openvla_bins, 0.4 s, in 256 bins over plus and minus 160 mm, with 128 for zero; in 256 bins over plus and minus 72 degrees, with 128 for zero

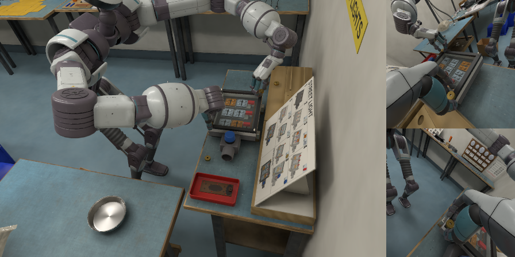R 72 -28 1215, 12 69 71, 1 -72 70, 34, tips 22 31 153, 34 85 155, 9 86 155. L 324 -186 1328, 12 68 73, 72 -56 41, 31, tips 22 -32 153, 34 -84 155, 9 -83 154. Base. Camera 1769, -12 -69 -71

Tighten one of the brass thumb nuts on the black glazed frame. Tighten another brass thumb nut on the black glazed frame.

128 128 128 128 128 128 73 128 128 128 128 128 128 128 128 128 128 129 127 123 102 101 67 128 128 128 128 128 128 128 128 128 128 128 128
